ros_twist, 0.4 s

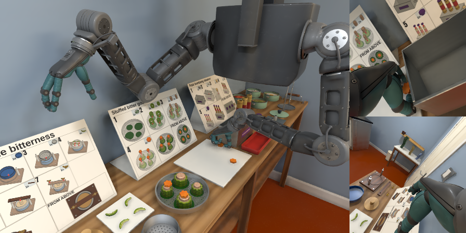R 621 -265 1224, 0 0 -100, 100 0 0, 96, tips 15 -12 123, 21 106 124, 4 106 125, -13 107 122. L -2 -117 845, 0 1 -100, -11 99 1, 23, tips 17 -20 106, 17 -73 107, 6 -44 74, -10 -40 66. Camera 888 315 1427, -71 -58 -40, -63 77 0

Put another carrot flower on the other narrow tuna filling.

right_twist: {linear: {x: 0.000, y: 0.000, z: 0.000}, angular: {x: 0.00, y: 0.00, z: 0.00}}
right_gripper: {position: 0.096}
right_thumb: {thumb_x: 0.000, thumb_y: 0.000, thumb_z: 0.000}
right_index: {index_x: 0.000, index_y: 0.000, index_z: 0.000}
right_middle: {middle_x: 0.000, middle_y: 0.000, middle_z: 0.000}
right_ring: {ring_x: 0.000, ring_y: 0.000, ring_z: 0.000}
left_twist: {linear: {x: 0.000, y: 0.000, z: 0.000}, angular: {x: 0.00, y: 0.00, z: 0.00}}
left_gripper: {position: 0.017}
left_thumb: {thumb_x: 0.000, thumb_y: 0.003, thumb_z: 0.000}
left_index: {index_x: 0.002, index_y: 0.011, index_z: 0.000}
left_middle: {middle_x: 0.000, middle_y: 0.000, middle_z: 0.000}
left_ring: {ring_x: 0.000, ring_y: 0.000, ring_z: 0.000}
